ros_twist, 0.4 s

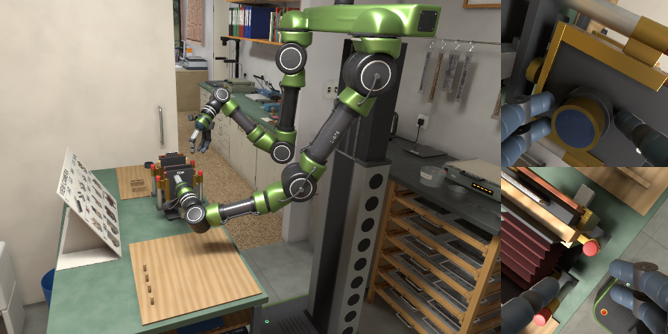R 433 -330 1111, 26 0 -97, -74 -64 -20, 42, tips 0 -30 145, 12 29 146, -12 29 147. L 533 -184 1012, -10 -96 -28, 33 -29 90, 50, tips 0 34 145, 12 -33 146, -12 -33 146. Base. Camera 780 1023 1605, -37 -85 -38, -92 38 4

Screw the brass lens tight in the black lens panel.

right_twist: {linear: {x: 0.000, y: 0.000, z: 0.000}, angular: {x: 0.00, y: 0.00, z: 0.00}}
right_gripper: {position: 0.042}
right_thumb: {thumb_x: 0.000, thumb_y: 0.000, thumb_z: 0.000}
right_index: {index_x: 0.000, index_y: 0.000, index_z: 0.000}
right_middle: {middle_x: 0.000, middle_y: 0.000, middle_z: 0.000}
left_twist: {linear: {x: 0.003, y: 0.000, z: -0.001}, angular: {x: -0.01, y: 0.51, z: -0.01}}
left_gripper: {position: 0.043}
left_thumb: {thumb_x: 0.000, thumb_y: -0.013, thumb_z: 0.001}
left_index: {index_x: 0.000, index_y: 0.012, index_z: 0.000}
left_middle: {middle_x: 0.000, middle_y: 0.012, middle_z: 0.000}
cmd_vel: {linear: {x: 0.000, y: 0.000}, angular: {z: 0.000}}
